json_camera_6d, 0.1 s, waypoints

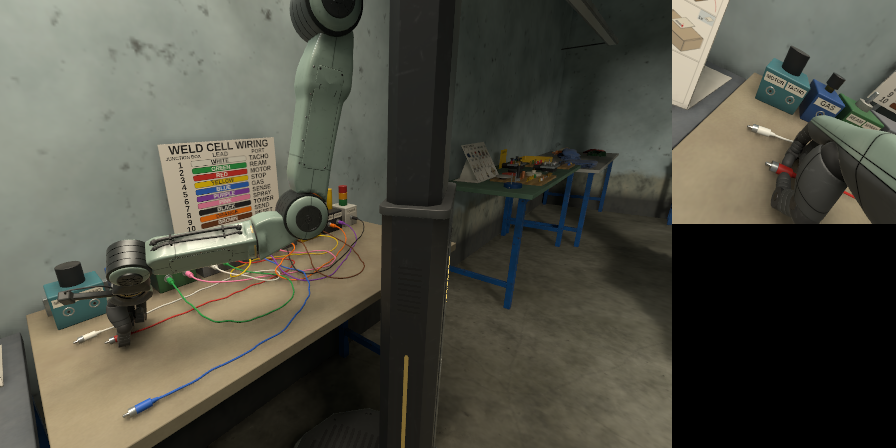R -486 267 740, -8 97 23, -54 -24 81, 0, tips 22 41 128, 25 68 130, 8 53 79, -13 50 71. Base. Camera 458, -3 -95 -30
{"arm": {"position": [-0.486, 0.267, 0.740], "rotation": [-0.835, 0.057, -0.547, -0.544, -0.236, 0.805], "gripper": 0.000, "thumb": [0.022, 0.041, 0.128], "index": [0.025, 0.068, 0.130], "middle": [0.008, 0.053, 0.079], "ring": [-0.013, 0.050, 0.071]}, "base": [0.000, 0.000, 0.000]}

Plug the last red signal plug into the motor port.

{"arm": {"position": [-0.507, 0.238, 0.700], "rotation": [-0.835, 0.050, -0.549, -0.543, -0.238, 0.805], "gripper": 0.000, "thumb": [0.024, 0.056, 0.121], "index": [0.027, 0.054, 0.122], "middle": [0.008, 0.053, 0.077], "ring": [-0.013, 0.050, 0.068]}, "base": [0.000, 0.000, -0.001]}
